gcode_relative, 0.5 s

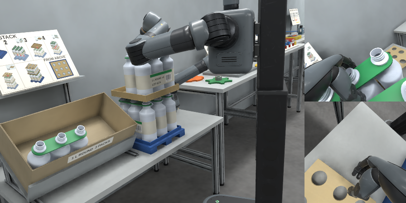R 520 -503 71, 66 -26 -71, -66 26 -71, 32, tips 17 23 124, 26 71 125, 6 71 125, -13 40 67. L 536 -145 483, 5 -6 -100, -93 37 -7, 69, tips 17 -3 123, 27 -89 124, 6 -89 124, -16 -89 121. Base. Camera -71 1255 669, 36 -89 -28, -93 -35 -9

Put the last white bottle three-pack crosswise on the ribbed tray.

T1 G91 G1 X0.0 Y0.0 Z0.0 A0.0 B0.0 C0.0 S31.5
T2 G91 G1 X0.8 Y5.0 Z51.7 A0.0 B0.0 C0.0 S69.4
T2 M100 (thumb) -0.1 -1.1 0.1
